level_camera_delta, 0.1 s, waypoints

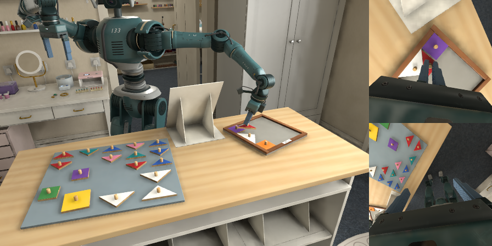R -518 208 1068, 0 100 0, -86 0 51, 110. L 271 540 1080, -27 95 15, 49 0 87, 10. Base. Camera 613, -2 45 89, 100 4 0

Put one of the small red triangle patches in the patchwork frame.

R500501500 L500505500500500500490 B500500500
